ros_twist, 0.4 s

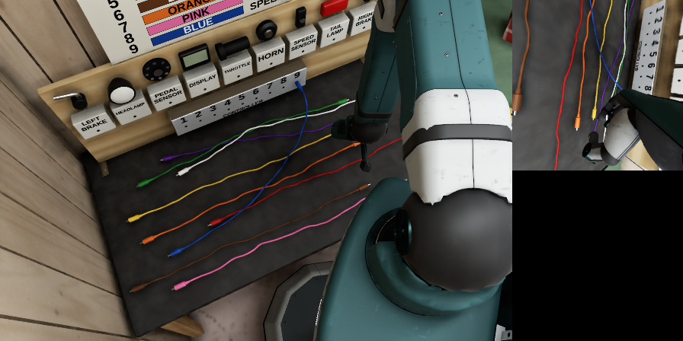R 179 -406 93, -44 -49 -75, 89 -16 -42, 15, tips 17 26 106, 17 68 107, 7 44 74. Base. Camera 188 181 990, 21 -39 -90, -92 -39 -4

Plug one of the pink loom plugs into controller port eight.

twist: {linear: {x: -0.116, y: 0.048, z: -0.013}, angular: {x: -0.13, y: -0.30, z: -0.60}}
gripper: {position: 0.015}
thumb: {thumb_x: 0.000, thumb_y: 0.000, thumb_z: 0.000}
index: {index_x: 0.000, index_y: 0.000, index_z: 0.000}
middle: {middle_x: 0.000, middle_y: 0.000, middle_z: 0.000}
cmd_vel: {linear: {x: 0.000, y: 0.000}, angular: {z: 0.000}}
